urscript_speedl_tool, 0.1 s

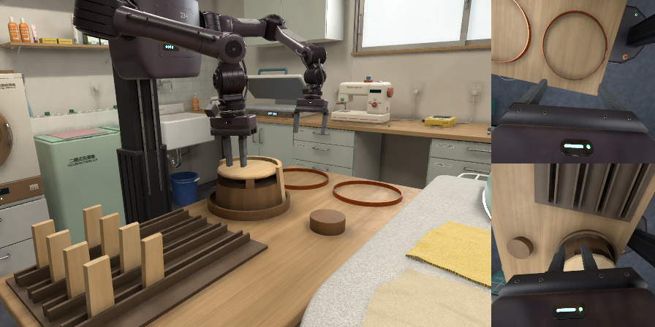R -31 227 867, 4 100 -2, -90 5 43, 30. L 239 229 1315, -12 98 -17, -84 0 55, 100. Base. Camera 401, -1 26 97, 100 3 0

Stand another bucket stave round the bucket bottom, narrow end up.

speedl(in_tool([0.266, 0.110, -0.007, -0.14, 0.02, 0.24]), a=5) # right
rq_move(185) # right
speedl(in_tool([0.000, 0.000, 0.000, 0.00, 0.00, 0.00]), a=5) # left
rq_move(22) # left
set_base([0.000, 0.000, 0.00])
